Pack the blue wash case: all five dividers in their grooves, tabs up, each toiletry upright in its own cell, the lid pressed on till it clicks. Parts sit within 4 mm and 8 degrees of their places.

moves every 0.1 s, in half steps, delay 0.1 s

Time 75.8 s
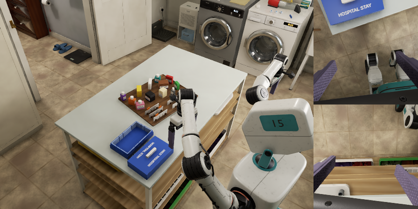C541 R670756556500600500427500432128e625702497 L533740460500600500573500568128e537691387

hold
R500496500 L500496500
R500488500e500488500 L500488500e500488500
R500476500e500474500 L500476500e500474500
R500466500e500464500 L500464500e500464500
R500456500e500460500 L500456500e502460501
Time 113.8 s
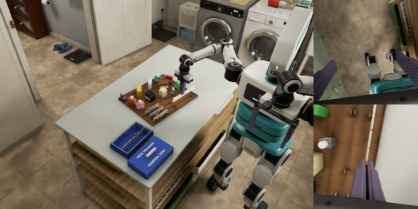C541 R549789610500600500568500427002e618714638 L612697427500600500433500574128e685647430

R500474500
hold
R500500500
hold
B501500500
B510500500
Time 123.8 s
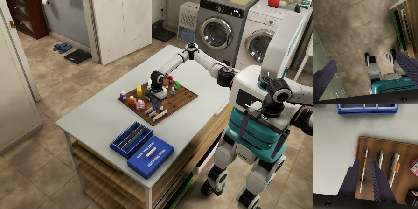C541 R505793567500600500431500573025e560711616 L599697415500600500433500574128e672647418

R500500500
hold
R500502500
R498516499
R498530499
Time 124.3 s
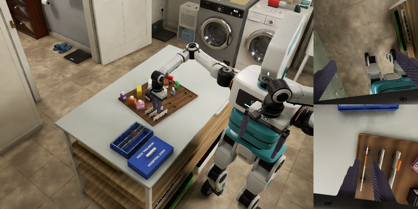C541 R506794567500600500432500573025e561711616 L599697415500600500433500574128e672647418

R500540500
R500542500
R500540500
R500532500
R500518500
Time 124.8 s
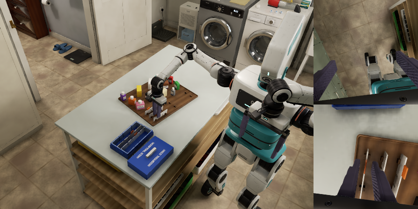C541 R506805567501600500432500573025e558711615 L599697415500600500433500574128e672647418

hold
hold
R500500500500502500475
hold
hold
hold
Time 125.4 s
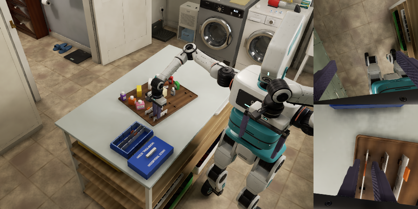C541 R506806567500600500432500574025e557711614 L599697415500600500433500574128e672647418

hold
hold
hold
R501500498500500500500
hold
hold
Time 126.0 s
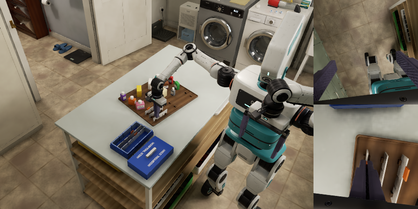C541 R505806567500600500432500573002e557711614 L599697415500600500433500574128e672647418

R501478498500500500500
R499454495500496500500
R493434484500482500500
R486426473501464498500
R478450459501448498500
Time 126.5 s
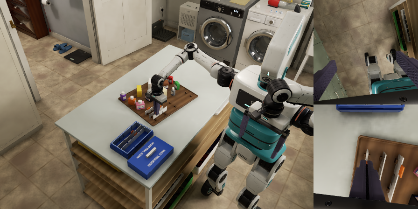C541 R505797566499600500427500569002e558711615 L599697415500600500433500574128e672647418

R473480451500438500500
R470496449500434500500
R470500449500432500500
R471498447500432500500
R471498447499434502500
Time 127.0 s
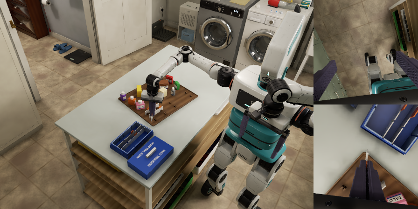C541 R498790553500600500402500517002e548712607 L599697415500600500433500574128e672647418

R471498447499434502500
R471498447500432500500
R473500448500432500500e461500456
R473500448499434502500e466496456
R473498451501438503500e468498457
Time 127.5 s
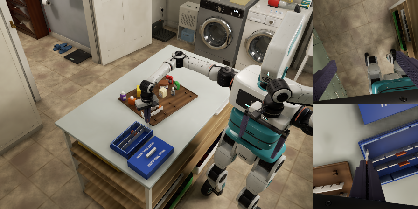C541 R490790538501600500411501454002e537713595 L599697415500600500433500574128e672647418

R476500458501444503500
R483512471500462500500
R491524483500480500500
R497518493499492502500
hold
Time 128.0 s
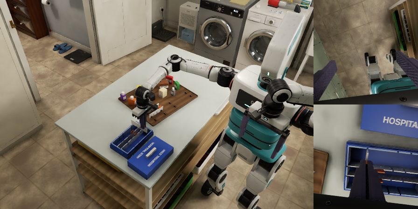C541 R485793528500600501439501421002e531714586 L599697415500600500433500574128e672647418

R500500500500500500500
hold
R500502500
R502506501
R502508501
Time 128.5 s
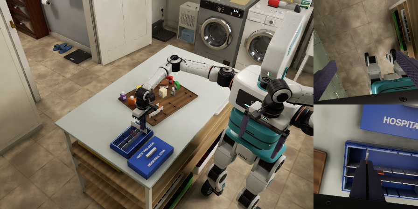C541 R485793528500600500439500421002e531714586 L599697415500600500433500574128e672647418

R499510502
R499512502
R500512500
R500510500
R500510500
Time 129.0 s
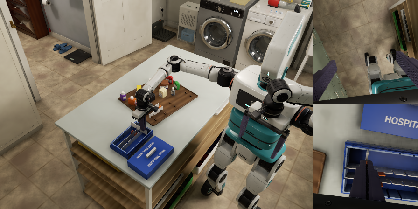C541 R485796528500600500439500421002e531715586 L599697415500600500433500574128e672647418

R500512500
R501512498
R501510498
R500510500
R502512501
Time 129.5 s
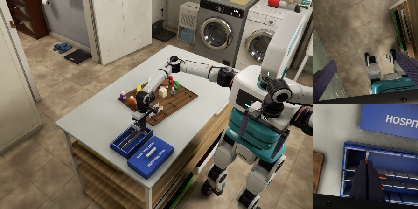C541 R485799528500600501439500421002e531716585 L599697415500600500433500574128e672647418

R502512501
R500510500
R500510500499500497500
R500512500
R501512498
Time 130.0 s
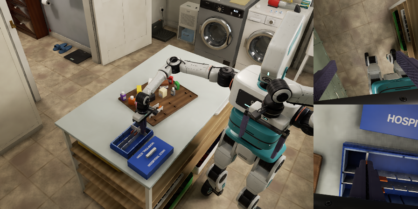C541 R485802528500600500439500420002e531716585 L599697415500600500433500574128e672647418

R501510498
R500510500
R500512500
R500512500
R501508498500500500513
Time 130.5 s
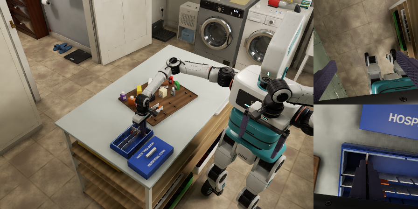C541 R485806528501600500440500420002e530717584 L599697415500600500433500574128e672647418

hold
hold
hold
hold
hold
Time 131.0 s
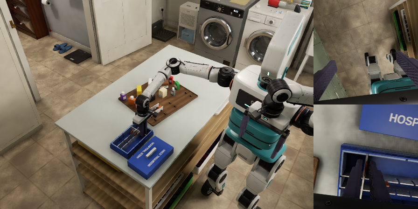C541 R485807528501600500440501420015e530718583 L599697415500600500433500574128e672647418

R499500502
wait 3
R500478500
R501454503500502500500
R502428513499512502500
R505418531500528500510
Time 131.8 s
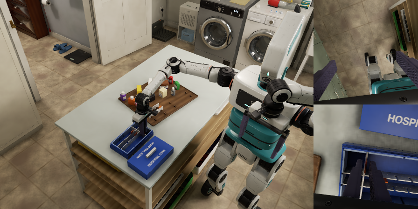C541 R485802528500600500439500421015e531716585 L599697415500600500433500574128e672647418

R507442551500546500500
R507480565501560498500
R508500572501568498500
R509506573500568500500
R509508573500568500500
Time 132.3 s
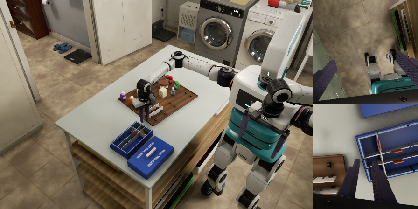C541 R486790543500600500410500456025e538713596 L599697415500600500433500574128e672647418

R509508573501568498500
R509506573500566500500
R510506572500566500500
R510506572500568500500
R508508572500568500500e534500530
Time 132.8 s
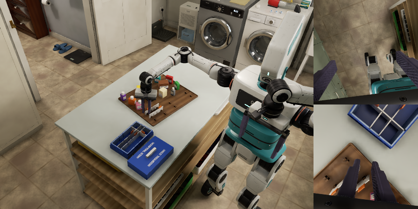C541 R489792563500600500402500520025e548712608 L599697415500600500433500574128e672647418

R508508568500562500500e534504525 Le499502502
R508504561500556500500
R504502547500542500500
R505504531501528498500
R502502515501514498500
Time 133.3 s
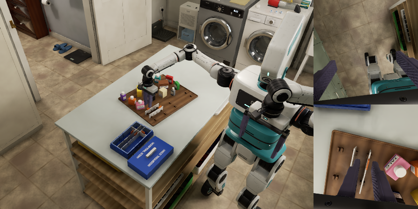C541 R491793580500600499427500569025e557711614 L599697415500600500433500574128e672648418

hold
R500500500
hold
R501502498
R501516498
R500530500
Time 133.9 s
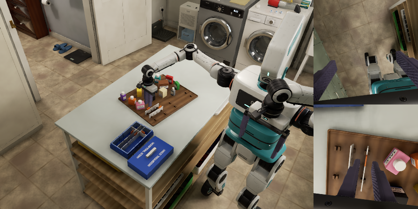C541 R491794582500600500432500573025e557711614 L599697415500600500433500574128e672648418

R498540499
R498542499
R500540500
R500532500
R500518500
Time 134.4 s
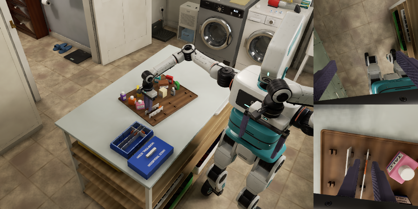C541 R491805582501600500432501573025e555711613 L599697415500600500433500574128e672648418

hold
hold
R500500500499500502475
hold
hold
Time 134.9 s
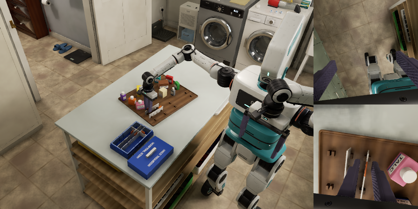C541 R491806582500600499432500573025e555711612 L599697415500600500433500574128e672648418

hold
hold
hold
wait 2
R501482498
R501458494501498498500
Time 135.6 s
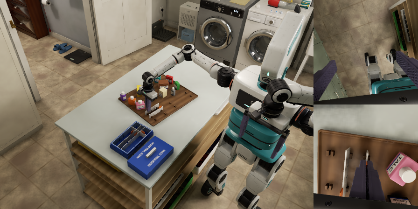C541 R491806582500600500432500573002e555711613 L599697415500600500433500574128e672648418

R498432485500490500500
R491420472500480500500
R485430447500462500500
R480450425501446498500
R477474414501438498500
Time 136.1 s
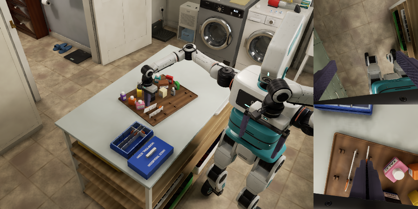C541 R490789575499600499420500560002e555711612 L599697415500600500433500574128e672648418

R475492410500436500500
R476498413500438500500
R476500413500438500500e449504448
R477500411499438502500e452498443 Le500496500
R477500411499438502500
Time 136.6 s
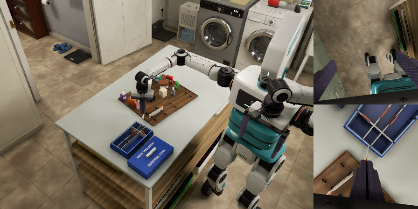C541 R483786551501600500400501504002e540713599 L599697415500600500433500574128e672647418

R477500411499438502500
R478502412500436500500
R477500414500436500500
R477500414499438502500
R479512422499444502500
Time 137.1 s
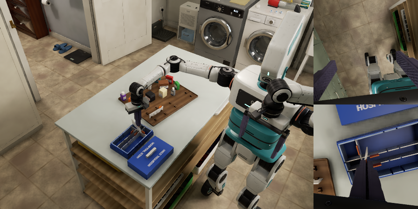C541 R477786526501600500416501446002e528713580 L599697415500600500433500574128e672647418

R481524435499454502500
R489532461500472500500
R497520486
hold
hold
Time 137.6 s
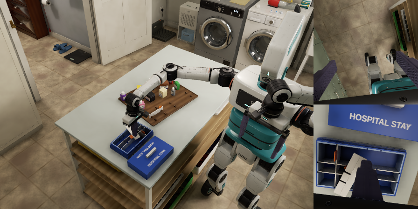C541 R473791512501600500439501421000e524716566 L599697415500600500433500574128e672647418

R500500500500500500533
hold
hold
hold
hold
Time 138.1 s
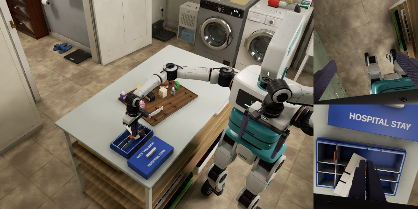C541 R473791512501600500439501421015e524716566 L599697415500600500433500574128e672647418

hold
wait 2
B503500500
B512500500
B527500500
B542500500
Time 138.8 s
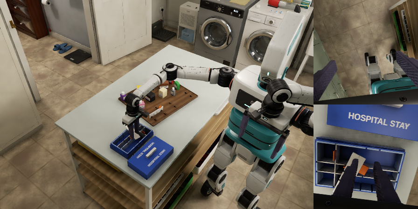C541 R472791511501600500439500421033e522716565 L598697414500600500433500574128e671647416

B551500500
B554500500
B551500500
B543500500
B530500500
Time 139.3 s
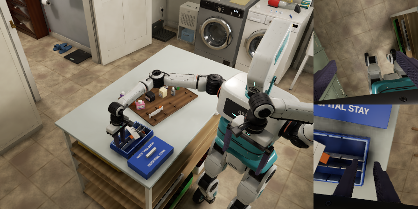C541 R452791493501600500439501421033e503716547 L578697395500600500433500574128e651647399

B515500500
hold
hold
hold
hold
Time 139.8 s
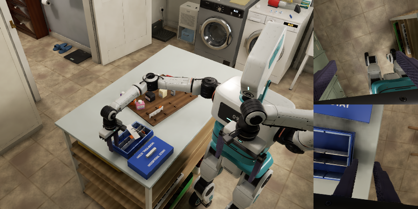C541 R446791488501600500439501421033e496716542 L572697390500600500433500574128e645647393

hold
hold
R505500508500512500515
R508500514500524500500
R513502522500538500500
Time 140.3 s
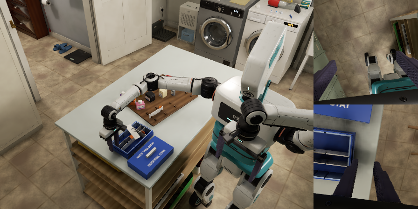C541 R446791488501600500436501423033e497716543 L572697390500600500433500574128e645647393

R519502530500552500500
R522502537500562500500
R521502538500566500500
R522502537500566500500
R522502537500566500500
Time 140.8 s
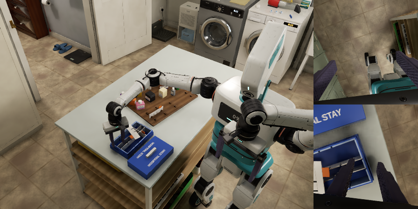C541 R451792497500600500407500463048e500716553 L572697390500600500433500574128e645647393

R523502539500566500500
R523502539498566499500
R524500538498566499500
R524500538501566498500
R524502538501568498500
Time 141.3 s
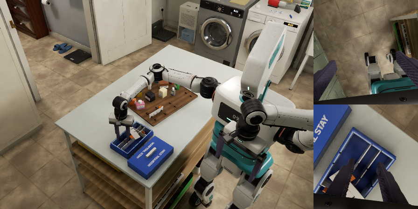C541 R457792507500600499403500526048e506715565 L572697390500600500433500574128e645647393

R521504538500566500500
R520502536500562500500
R518500532501556498500
R516502524501542498500
R510502515500528500500
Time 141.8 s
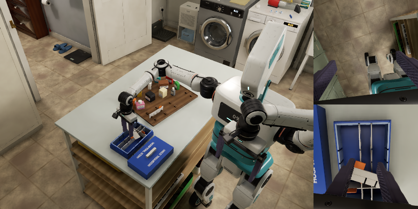C541 R463792517500600500436500576048e512714573 L572697390500600500433500574128e645647393

R505500508500514500500
hold
R500500500
hold
R500500500501500498500
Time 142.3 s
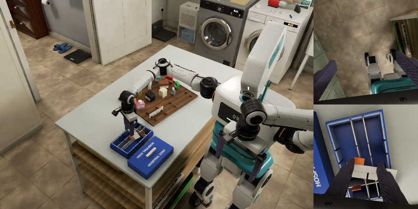C541 R465793519500600500446500584048e514713575 L572697390500600500433500574128e645647393

R501500498505500491500
R502500497511500481500
R503500495518500471500e450506435
R505498491523500462500
R505496491527500460500
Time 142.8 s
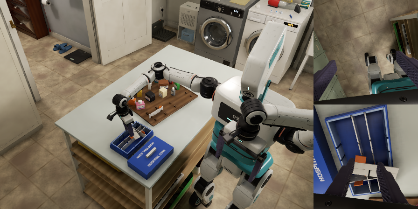C541 R465793519517598510446501584048e507715567 L572697390500600500433500574128e645647393

R507496492528500458500
R505496491527500460500
R502500492523500465500
R501516494518500474500
R502536497512500484500
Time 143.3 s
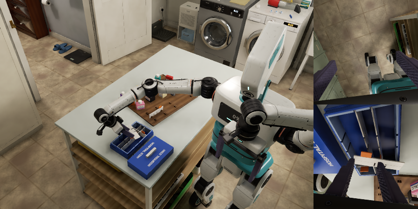C541 R467792516551580531447501585048e496720535 L572697390500600500433500574128e645647393

R500544500
R499540502503500499460
R498524503502500501460
R497510501499498502460
hold
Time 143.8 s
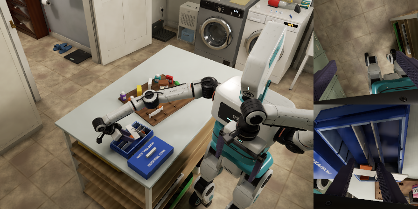C541 R467801516556576534447501585048e496728519 L572697390500600500433500574128e645647393

R500500500500500500462
hold
hold
hold
R500480500
R500456500499500502500
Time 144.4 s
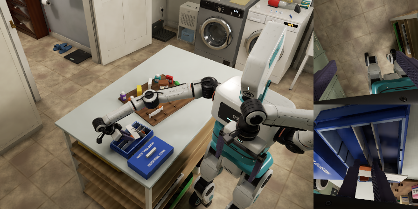C541 R467801516555576534446501584025e496728520 L572697390500600500433500574128e645647393

R498434499498500503500
R498428499496498507500e495440551
R499452497490496517500
R500480496482494526500
R500494493476492532500
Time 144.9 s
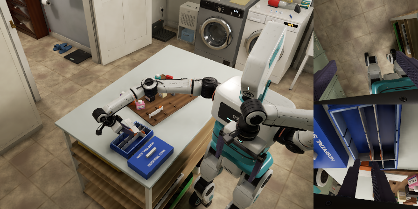C541 R466787515548582533444499583025e495716534 L572697390500600500433500574128e645647393

R499502490471490536500
R498504487469488540500
R498504487467488539500
R498502487467488536500
R498500487467488536500
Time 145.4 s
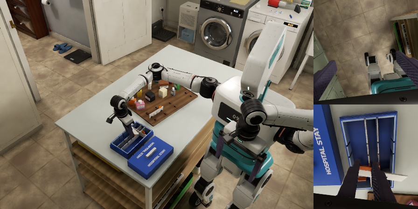C541 R466787513513599511436500577025e505712563 L572697390500600500433500574128e645647393

R498500485467490536500
R499498486467490536500
R501496487465488535500
R502496485463488534500e582504561
R502496485463488534500e581508556 Le499504502
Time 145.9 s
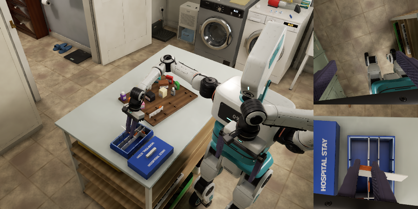C541 R466786509478595479428499570025e523712584 L572697390500600500433500574128e645647393

R500492484462488533500e582506547
R502490485463488531500
R504494486464490529500
R503506490473492521500
R500522496486496512500
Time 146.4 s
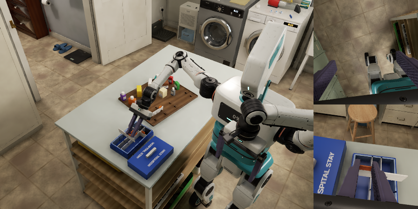C541 R466785505457572445421500562025e542713596 L572697390500600500433500574128e645647393

R498526499
hold
R500504500
hold
hold
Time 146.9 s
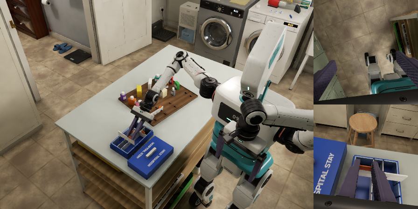C541 R466789504454565440420499560025e543714596 L572697390500600500433500574128e645647393

R500502500
R502506501
R502510501
R500512500
R500512500
